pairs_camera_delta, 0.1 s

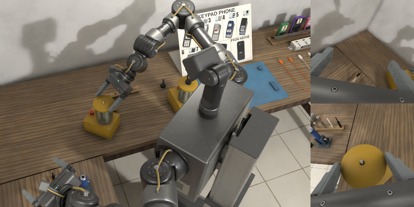R -209 -10 1574, -65 74 15, -61 -64 47, 88. L -325 211 1087, -69 -26 67, 61 -70 36, 110. Base. Camera 1405, 7 -64 -77

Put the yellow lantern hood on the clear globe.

R: position x=+0 y=+3 z=+3 grip=-4 | L: position x=+0 y=+0 z=+0 | base forward=+0 left=+0 turn_left=+0.0
